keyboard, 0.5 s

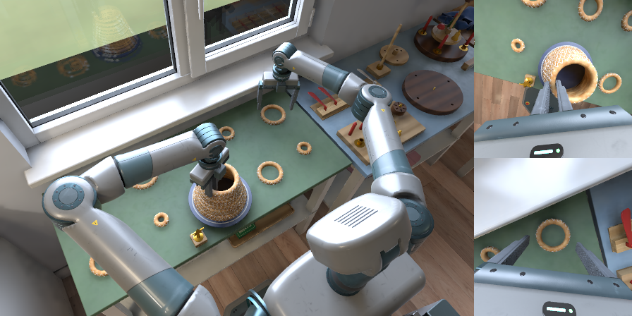R 199 1066 964, 0 100 -1, 100 0 3, 122. L -42 964 517, 0 100 0, 54 0 84, 17. Base. Camera 1131, 3 83 55, 100 -4 0

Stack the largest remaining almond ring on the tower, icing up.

R> f3 w1 L> x3
